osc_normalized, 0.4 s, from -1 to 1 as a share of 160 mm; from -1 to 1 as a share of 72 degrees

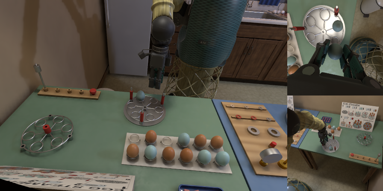R 684 -135 132, -1 0 -100, -99 -11 1, 41. Base. Camera 1285 32 541, -73 -27 -62, -39 92 6

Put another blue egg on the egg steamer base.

[0.003, 0.003, -0.241, 0.000, 0.000, 0.000, 0.31, 0.000, 0.000, 0.000]
